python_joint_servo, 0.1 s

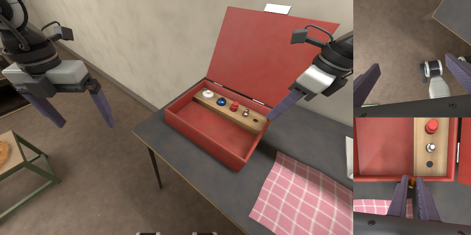R joints 74 62 -53 111 90 -104 6, 442 -295 135, 13 12 -98, 64 -77 -1, 15. L joints 119 56 -104 114 -72 93 -124, 400 251 149, 0 0 -100, 0 -100 0, 128. Torso joints 276. Head 0 48. Camera 149 0 444, 67 0 -74, 0 -100 0
right.servo_j([1.288, 1.090, -0.922, 1.931, 1.579, -1.813, 0.105])
right.gripper.move(0.015)
left.servo_j([2.072, 0.984, -1.820, 1.991, -1.253, 1.619, -2.161])
left.gripper.move(0.128)
torso.move(0.276)
head.move(-0.002, 0.836)

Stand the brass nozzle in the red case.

right.servo_j([1.273, 1.004, -0.957, 1.791, 1.483, -1.776, 0.040])
right.gripper.move(0.013)
left.servo_j([2.072, 0.983, -1.820, 1.992, -1.252, 1.619, -2.160])
